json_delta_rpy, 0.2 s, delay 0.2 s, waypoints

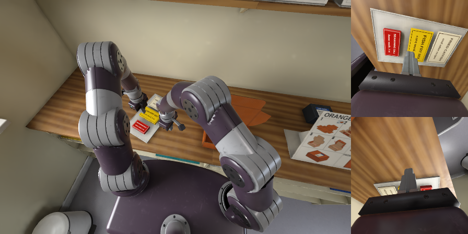R 354 123 114, 7 -3 -100, -94 35 -7, 0. L 428 302 118, 7 -2 -100, 93 -35 7, 0. Base. Head 12 58. Camera 11 22 791, 52 11 -85, 21 -98 0

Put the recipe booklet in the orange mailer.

{"right": {"position": {"x": 0.2, "y": -2.3, "z": 1.3}, "rotation": {"roll": 0.2, "pitch": 0.0, "yaw": 0.0}}, "left": {"position": {"x": 0.2, "y": -2.1, "z": 0.2}, "rotation": {"roll": 0.2, "pitch": 0.0, "yaw": 0.0}}, "base": {"forward": 2.7, "left": 34.6, "turn_left": 0.7}}
